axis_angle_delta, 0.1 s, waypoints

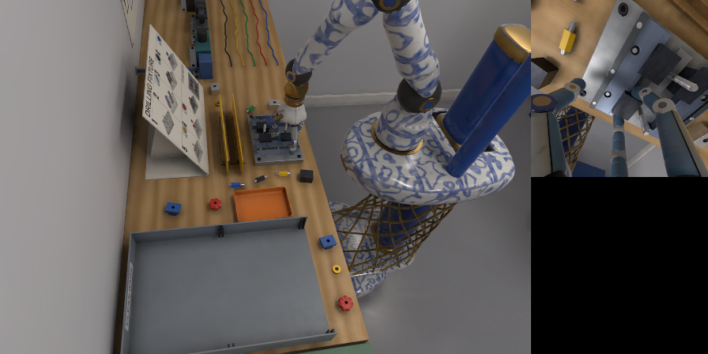R 374 -99 46, 0 5 -100, 0 -100 -5, 64, tips 0 -61 147, 26 14 153, -26 13 153. Base. Camera 650 692 910, -16 -59 -79, -98 17 7

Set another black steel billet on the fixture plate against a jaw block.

position: 0.0 0.0 -0.1; rotation: -0.99 -0.17 -0.01 0.3; gripper: 5.0; thumb: 0.0 0.1 0.0; index: -0.8 -0.2 -0.2; middle: 0.9 -0.2 -0.2
base: 0.0 0.0 0.0
